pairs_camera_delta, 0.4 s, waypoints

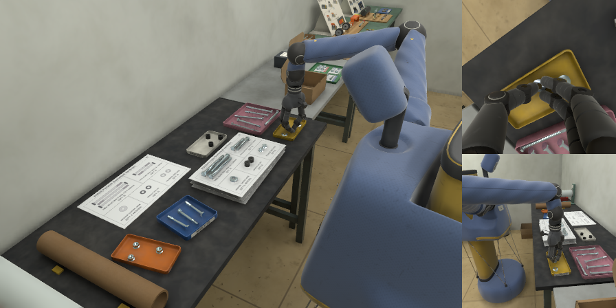R 282 -125 1726, 4 82 56, -90 27 -34, 1, tips 0 -12 176, 15 12 177, -15 11 178. Base. Camera 881, -2 -83 -55

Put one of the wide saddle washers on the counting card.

position x=-5 y=-32 z=-26 rotation rx=+0.0 ry=+0.0 rz=+0.1 grip=-1 thumb thumb_x=+0 thumb_y=+4 thumb_z=-2 index index_x=+0 index_y=-3 index_z=-1 middle middle_x=+0 middle_y=-5 middle_z=-2 | base forward=+0 left=+0 turn_left=+0.0
